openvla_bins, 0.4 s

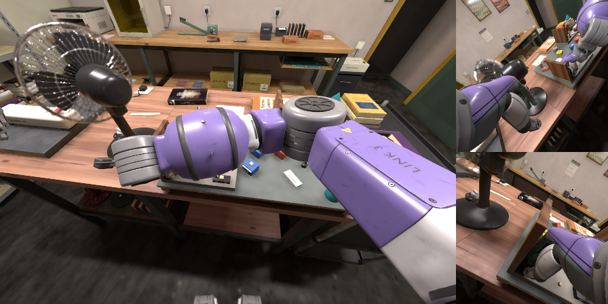R -165 56 462, -12 63 76, 14 -75 65, 13, tips 16 31 125, 24 59 125, 6 58 126, -10 41 59. L -431 -21 262, 0 66 75, -49 66 -58, 29, tips 15 -24 124, 24 -68 125, 6 -70 125, -10 -40 66. Base. Head 0 49. Camera 465, 0 -66 -75

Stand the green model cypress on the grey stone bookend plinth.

128 133 133 128 128 128 0 129 143 121 127 120 125 127 121 124 128 129 126 128 128 128 128 128 128 78 128 128 128 128 128 128 128 128 128 128 128 128 128 128 128 128 128
